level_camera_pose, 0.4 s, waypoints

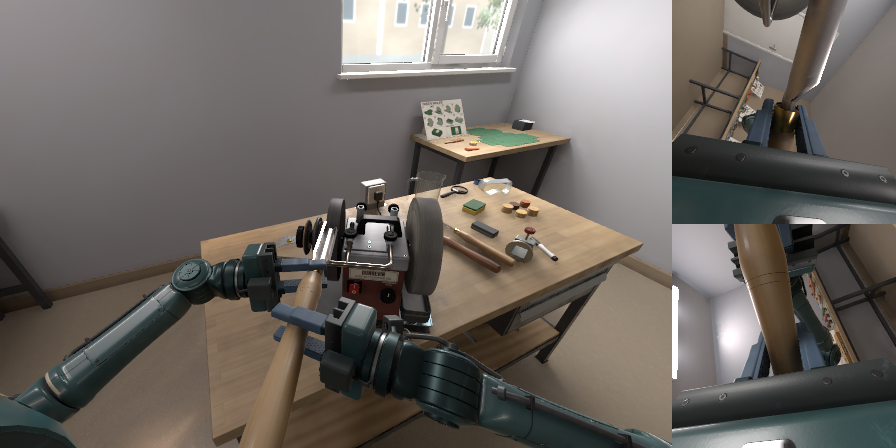R -71 316 246, -91 4 41, -2 99 -14, 30. L -28 332 361, 100 -2 7, -3 -99 17, 26. Base. Head 16 32. Camera 638, 0 54 84, 100 0 0
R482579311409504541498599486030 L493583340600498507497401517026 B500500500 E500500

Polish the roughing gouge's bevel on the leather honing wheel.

R483579312409504541498599487000 L493583340600498506497402518000
